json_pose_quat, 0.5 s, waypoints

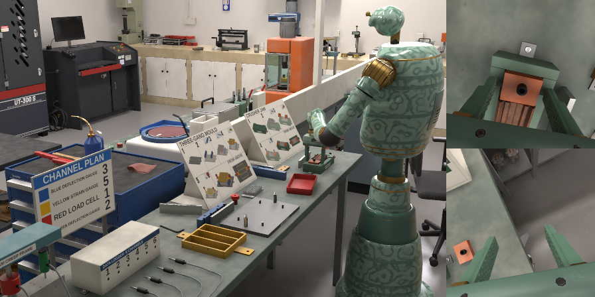R 326 -335 944, 42 -9 -90, -22 -98 0, 66. L 351 59 856, -1 0 -100, 100 0 -1, 66. Base. Camera -482 2400 1669, 47 -83 -29, -87 -49 -1
{"right": {"position": [0.326, -0.335, 0.944], "rotation": [0.023, 0.969, -0.106, 0.221], "gripper": 0.066}, "left": {"position": [0.351, 0.059, 0.856], "rotation": [0.003, -0.706, -0.708, 0.001], "gripper": 0.066}, "base": [0.000, 0.000, 0.000]}

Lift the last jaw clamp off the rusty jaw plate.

{"left": {"position": [0.352, 0.059, 0.857], "rotation": [0.003, -0.705, -0.709, 0.001], "gripper": 0.040}}
